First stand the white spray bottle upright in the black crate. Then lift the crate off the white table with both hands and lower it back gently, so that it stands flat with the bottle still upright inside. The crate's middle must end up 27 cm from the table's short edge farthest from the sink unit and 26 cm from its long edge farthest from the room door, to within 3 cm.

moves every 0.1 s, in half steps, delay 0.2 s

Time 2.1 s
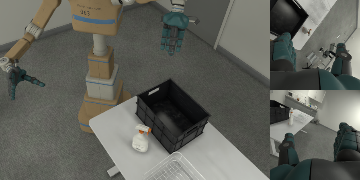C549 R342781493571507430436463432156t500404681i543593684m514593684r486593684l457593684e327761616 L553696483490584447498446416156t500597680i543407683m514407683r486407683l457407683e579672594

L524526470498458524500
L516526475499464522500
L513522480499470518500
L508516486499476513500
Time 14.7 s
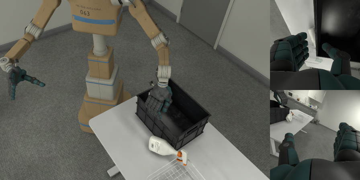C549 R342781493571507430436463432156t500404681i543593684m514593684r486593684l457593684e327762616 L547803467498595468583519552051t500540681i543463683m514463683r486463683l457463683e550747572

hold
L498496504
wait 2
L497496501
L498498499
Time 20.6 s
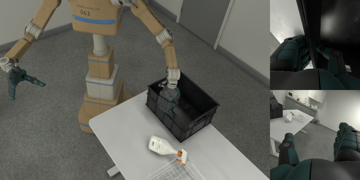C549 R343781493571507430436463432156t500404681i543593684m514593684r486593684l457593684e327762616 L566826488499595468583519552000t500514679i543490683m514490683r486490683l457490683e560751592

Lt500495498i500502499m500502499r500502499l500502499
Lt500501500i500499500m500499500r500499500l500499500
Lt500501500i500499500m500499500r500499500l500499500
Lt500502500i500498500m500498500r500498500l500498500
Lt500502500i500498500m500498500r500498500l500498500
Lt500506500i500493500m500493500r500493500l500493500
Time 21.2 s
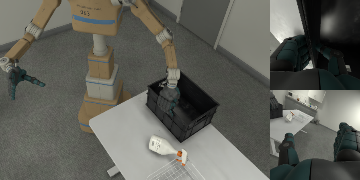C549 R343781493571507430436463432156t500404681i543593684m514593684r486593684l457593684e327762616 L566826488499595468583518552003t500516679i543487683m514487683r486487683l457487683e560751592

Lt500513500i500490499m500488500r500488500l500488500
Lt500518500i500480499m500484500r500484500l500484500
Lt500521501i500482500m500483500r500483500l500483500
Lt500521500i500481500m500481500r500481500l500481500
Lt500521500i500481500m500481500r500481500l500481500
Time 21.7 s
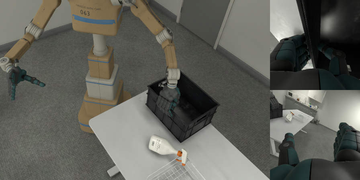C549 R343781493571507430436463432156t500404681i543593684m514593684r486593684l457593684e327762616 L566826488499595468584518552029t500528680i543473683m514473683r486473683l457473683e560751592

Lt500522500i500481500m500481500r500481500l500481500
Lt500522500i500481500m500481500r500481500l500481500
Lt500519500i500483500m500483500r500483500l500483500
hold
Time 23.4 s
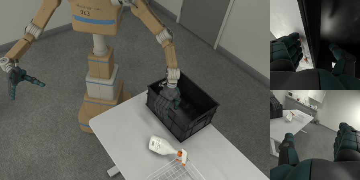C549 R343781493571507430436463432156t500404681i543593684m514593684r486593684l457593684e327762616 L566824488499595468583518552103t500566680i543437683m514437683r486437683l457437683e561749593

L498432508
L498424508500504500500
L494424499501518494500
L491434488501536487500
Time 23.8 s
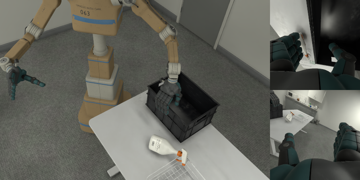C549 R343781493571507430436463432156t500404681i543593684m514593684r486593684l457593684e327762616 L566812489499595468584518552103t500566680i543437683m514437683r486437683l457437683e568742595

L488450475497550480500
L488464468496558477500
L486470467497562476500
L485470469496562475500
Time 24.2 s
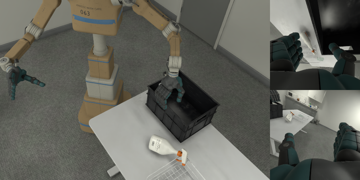C549 R343781493571507430436463432156t500404681i543593684m514593684r486593684l457593684e327762616 L565799485500594467597508524103t500566680i543437683m514437683r486437683l457437683e568738590

L487468470496562475500
L487468470496562475500
L488468468496562475500
L488470468496562475500
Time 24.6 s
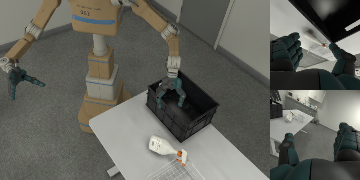C549 R343781493571507430436463432156t500404681i543593684m514593684r486593684l457593684e327762616 L562793477501593465596490475103t500566680i543437683m514437683r486437683l457437683e565738584

L488470468496560475500
L487470470496560475500
L485468469496562475500
L487468470496562475500
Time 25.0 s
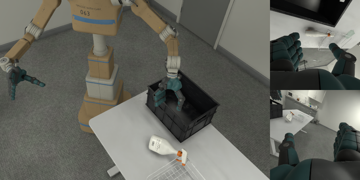C549 R343782493571507430436463432156t500404681i543593684m514593684r486593684l457593684e327762616 L559788469500592462571473434103t500566680i543437683m514437683r486437683l457437683e562737577

L487468470496562475500
L488470468496562475500
L488468468496562475500
L488468468496560475500
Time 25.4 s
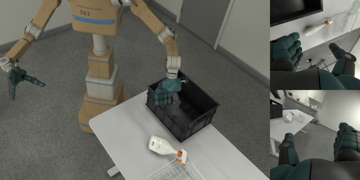C549 R343781493571507430436463432156t500404681i543593684m514593684r486593684l457593684e327762616 L557782462498592460525462411103t500566680i543437683m514437683r486437683l457437683e558735570

L487470470497560476500
L486470472497558476500
L489472474495552479500
L490474476496546482500
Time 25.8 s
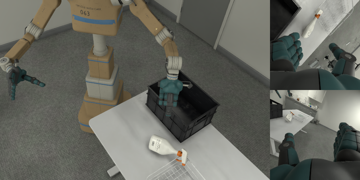C549 R343781493571507430436463432156t500404681i543593684m514593684r486593684l457593684e327762616 L554776454495592460475460412103t500566680i543437683m514437683r486437683l457437683e553732562

L492478482497538485500
L492482486496530486500
L495486493497524489500
L496488495499516493500
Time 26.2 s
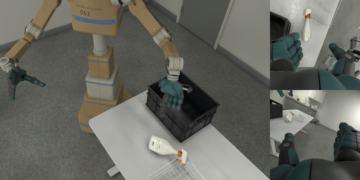C549 R343781493571507430436463432156t500404681i543593684m514593684r486593684l457593684e327762616 L552772449493591460442464427103t500566680i543437683m514437683r486437683l457437683e550729557

L497492501499508497500
hold
L500494504
hold
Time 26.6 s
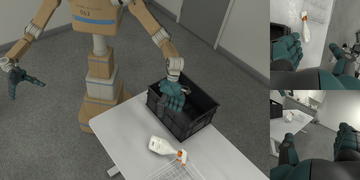C549 R343782493571507430436463432156t500404681i543593684m514593684r486593684l457593684e327762616 L552771447492591460433466434103t500566680i543437683m514437683r486437683l457437683e549728555

E501498
E507483
E517459
E524441
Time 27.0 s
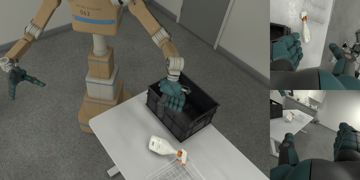C549 R343781493571507430436463432156t500404681i543593684m514593684r486593684l457593684e327762616 L552770447492591460433466434103t500566680i543437683m514437683r486437683l457437683e549728555

E524441
hold
hold
hold
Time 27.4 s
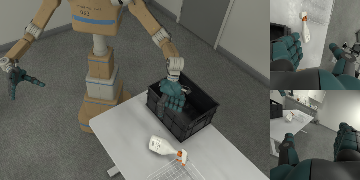C549 R343781493571507430436463432156t500404681i543593684m514593684r486593684l457593684e327762616 L552770447492591460433466434103t500566680i543437683m514437683r486437683l457437683e549728555

hold
hold
hold
hold
L498498503
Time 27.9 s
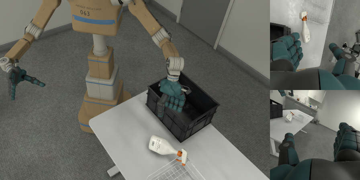C549 R343781493571507430436463432156t500404681i543593684m514593684r486593684l457593684e327762616 L552770447492591460433466434103t500566680i543437683m514437683r486437683l457437683e549728555

R499504504e503502485 L498502503e486504488
R499514504e503512485 L498510506e486514488
R498522503e503524485 L498520506e488524489
R499530502e502532484 L499530504e486532488
R499538502e503536485 L498538503e486538488
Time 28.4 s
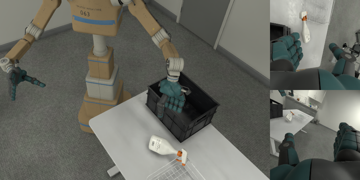C549 R343784493571507430436463432156t500404681i543593684m514593684r486593684l457593684e327765616 L552773447492591460433466434103t500566680i543437683m514437683r486437683l457437683e549731555

R498546503e505538482 L498544503e485542490
R499546504e505538482 L499546504e485542490
R499542504e503538485 L499540504e488540489
R499536504e502538487 L498534503e488538489
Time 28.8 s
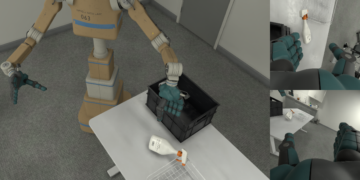C549 R342794493571507430436463432156t500404681i543593684m514593684r486593684l457593684e327774616 L552783447492591460433466434103t500566680i543437683m514437683r486437683l457437683e548741556

R498536503e502536487 L498534503e486538488
R498538503e503536485 L498536503e486538488
R499536502e503536485 L498534503e488538489
R499536502e503538485 L499534504e488538489
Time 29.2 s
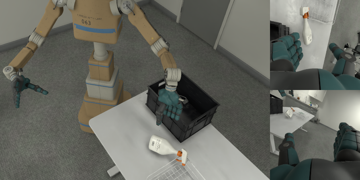C549 R343803493571507430436463432156t500404681i543593684m514593684r486593684l457593684e327783616 L552792447492591460433466434103t500566680i543437683m514437683r486437683l457437683e548750555

R499540504e502538487 L499538504e488540489
R499538504e502538487 L499536504e488540489
R499538504e502538487 L497536505e488540489
R498536503e502538487 L498534503e488538489
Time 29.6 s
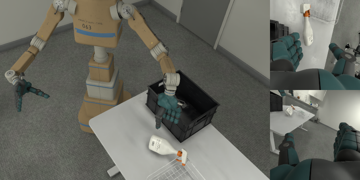C549 R343813493571507430436463432156t500404681i543593684m514593684r486593684l457593684e327792616 L552802447492591460433466434103t500566680i543437683m514437683r486437683l457437683e549759555

R498536503e502538487 L498536503e488538489
R499538502e502538487 L499536504e488538489
R499538502e502538487 L499536504e490540490
R500536503e501538488 L499534504e491540489
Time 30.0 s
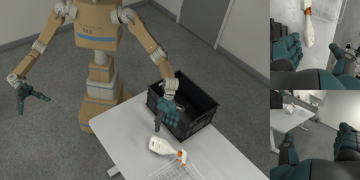C549 R343821493571507430436463432156t500404681i543593684m514593684r486593684l457593684e327801616 L551811447492591460433466434103t500566680i543437683m514437683r486437683l457437683e549768555

R499536504e501538488 L498536503e489540488
R498538503e501538488 L498536503e488540489
R498538503e501538488 L498536503e491540489
R499536502e501538488 L498534503e491540489
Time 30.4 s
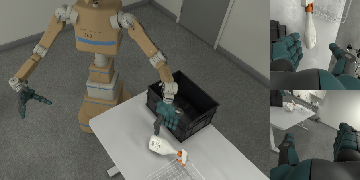C549 R343831493571507430436463432156t500404681i543593684m514593684r486593684l457593684e327811616 L552820447492591460433466434103t500566680i543437683m514437683r486437683l457437683e549777555

R500534503e501538488 L499532504e491538489
R500528503e499538492 L499528504e491536489
R498520503e497532493 L499518504e492530487
R498510503e500518490 L498508503e491518489
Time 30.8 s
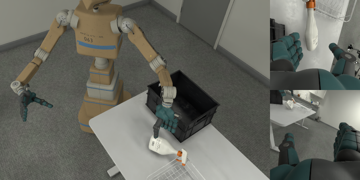C549 R343839493571507430436463432156t500404681i543593684m514593684r486593684l457593684e327820616 L552828447492591460433466434103t500566680i543437683m514437683r486437683l457437683e550786555

hold
hold
hold
hold
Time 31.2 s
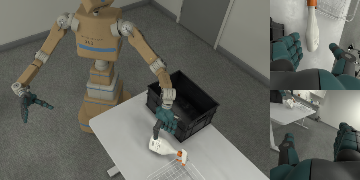C549 R343841493571507430436463432156t500404681i543593684m514593684r486593684l457593684e326822617 L552830447492591460433466434103t500566680i543437683m514437683r486437683l457437683e550788555

hold
L498508503501500498500t500495500i500504500m500504500r500504500l500504500
L496520502t500496500i500502500m500502500r500502500l500502500
L496532499502500497500t500488500i500505500m500505500r500505500l500505500
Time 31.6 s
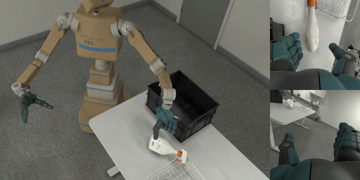C549 R343841493571507430436463432156t500404681i543593684m514593684r486593684l457593684e326822616 L552831447493591460433466434103t500566680i543437683m514437683r486437683l457437683e549788555

L497538498504500498500t500496500
L496542492t500491500i500505500m500505500r500505500l500505500
L497546490501498498500t500501500i500502500m500502500r500502500l500502500
L498542489
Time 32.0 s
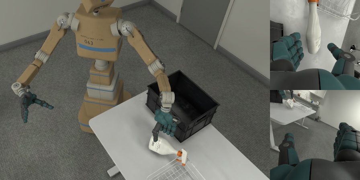C549 R343841493571507430436463432156t500404681i543593684m514593684r486593684l457593684e326822616 L551839446493592462432468434092t500559680i543442683m514442683r486442683l457442683e545791553

L495536489
L497530490
L497526490
L499520492
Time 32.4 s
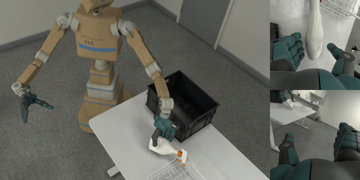C549 R343841493571507430436463432156t500404681i543593684m514593684r486593684l457593684e326822617 L551849443494593463433469433090t500559680i543443683m514443683r486443683l457443683e540791550

L498518496
L497512498
L497508500
hold
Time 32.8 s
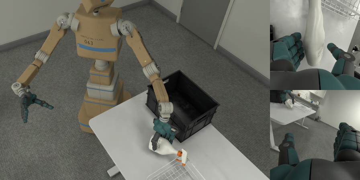C549 R343841493571507430436463432156t500404681i543593684m514593684r486593684l457593684e326822617 L550855440494593463433469433091t500560680i543443683m514443683r486443683l457443683e537790547

hold
hold
hold
L499496504
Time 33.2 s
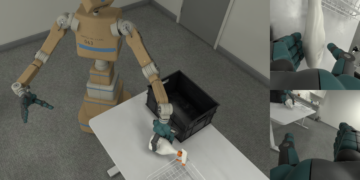C549 R343841493571507430436463432156t500404681i543593684m514593684r486593684l457593684e326822617 L550856440494593463433469433091t500560680i543443683m514443683r486443683l457443683e536790546

Lt500497500i500503500m500503500r500503500l500503500
Lt500495500i500505500m500505500r500505500l500505500
Li500505500m500505500r500505500l500505500
Lt500495500i500505500m500505500r500505500l500505500
Lt500495500i500505500m500505500r500505500l500505500
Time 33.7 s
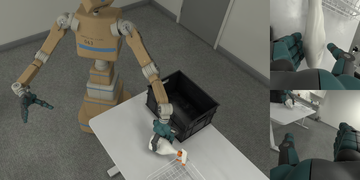C549 R343841493571507430436463432156t500404681i543593684m514593684r486593684l457593684e326822617 L550856440494593463433469433085t500557680i543446683m514446683r486446683l457446683e536790546

Lt500495500i500505500m500505500r500505500l500505500
Lt500495500i500505500m500505500r500505500l500505500
Lt500495500i500505500m500505500r500505500l500505500
Lt500495500i500505500m500505500r500505500l500505500
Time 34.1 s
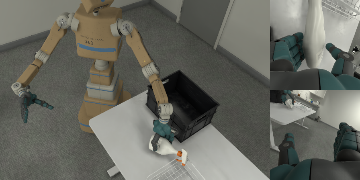C549 R343841493571507430436463432156t500404681i543593684m514593684r486593684l457593684e326822617 L550856440494593463433469433075t500553680i543452683m514452683r486452683l457452683e536790546

Lt500495500i500505500m500505500r500505500l500505500
Lt500495500i500505500m500505500r500505500l500505500
Lt500495500i500505500m500505500r500505500l500505500
Lt500495500i500505500m500505500r500505500l500505500
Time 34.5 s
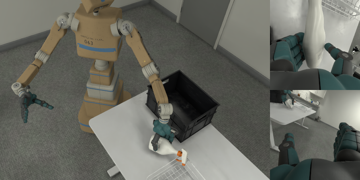C549 R343841493571507430436463432156t500404681i543593684m514593684r486593684l457593684e326822617 L550856440494593463433469433065t500548680i543457683m514457683r486457683l457457683e536790546

Lt500501500i500505500m500505500r500505500l500505500
Lt500501500i500505500m500505500r500505500l500499500
Li500505500m500505500r500505500
Li500505500m500501500r500499500
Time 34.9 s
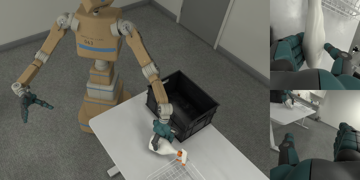C549 R343841493571507430436463432156t500404681i543593684m514593684r486593684l457593684e326822617 L550856440494593463432469433059t500547680i543462684m514462684r486462684l457462684e536790546

Li500505500r500499500
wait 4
Li500501500r500501500l500501500
Lt500491499i500504499m500504499r500504499l500504499
Lt500481496i500508498m500508498r500508498l500508498
Lt500475494i500511498m500511498r500511498l500511498
Li500511498m500511498r500511498l500511498
Lt500476495i500512498m500512498r500512498l500512498
hold
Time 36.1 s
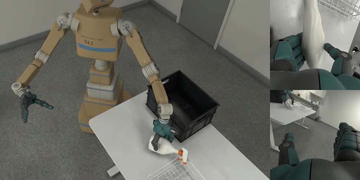C549 R343841493571507430436463432156t500404681i543593684m514593684r486593684l457593684e326822617 L550856440494593463433469433054t500544680i543464684m514464684r486464684l457464684e536790546

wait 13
L498490506
L498488506
hold
hold
L499486504505498496500
L500482503509496494500
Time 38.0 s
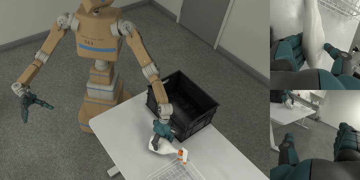C549 R343841493571507430436463432156t500404681i543593684m514593684r486593684l457593684e326822617 L550856440494593463433469433054t500544680i543464684m514464684r486464684l457464684e536790547

L501480498
L508482499
L511482498
L510480500
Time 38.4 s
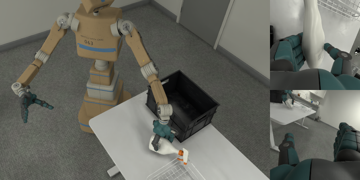C549 R343842493571507430436463432156t500404681i543593684m514593684r486593684l457593684e326822617 L551855439497594467433473431054t500544680i543464684m514464684r486464684l457464684e532784541

L504474505498500496500
L499472509496500495500
L500472507493500495500
L501468506492502497500
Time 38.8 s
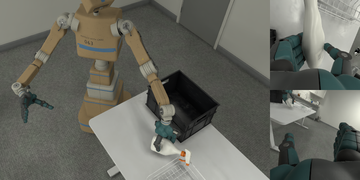C549 R343842493571507430436463432156t500404681i543593684m514593684r486593684l457593684e326822617 L553852437498594467433474431054t500544680i543464684m514464684r486464684l457464684e533782541

L501464506492502494500
L501460506492502494500
L498460506492502494500
L497460505490502493500
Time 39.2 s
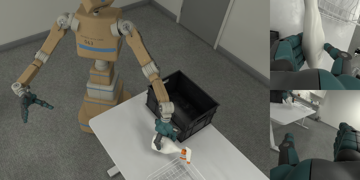C549 R343841493571507430436463432156t500404681i543593684m514593684r486593684l457593684e326822617 L554847437500593462431473433054t500544680i543464684m514464684r486464684l457464684e537787545

L497466505492502494500
L499472504493500495500
L499480504
hold
